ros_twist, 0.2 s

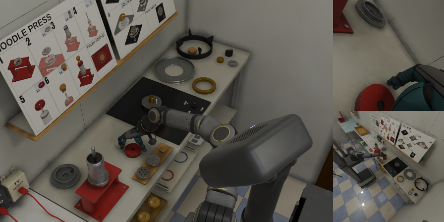R 521 -281 25, 0 0 -100, 94 33 0, 81, tips 13 -9 104, 18 84 106, 4 87 105. Base. Camera -104 538 1186, 36 -63 -69, -87 -50 0

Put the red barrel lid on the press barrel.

twist: {linear: {x: 0.000, y: -0.001, z: -0.023}, angular: {x: 0.00, y: 0.00, z: 0.00}}
gripper: {position: 0.076}
thumb: {thumb_x: 0.000, thumb_y: 0.028, thumb_z: -0.001}
index: {index_x: -0.001, index_y: -0.028, index_z: 0.002}
middle: {middle_x: 0.000, middle_y: -0.031, middle_z: 0.000}
cmd_vel: {linear: {x: 0.000, y: 0.000}, angular: {z: 0.00}}
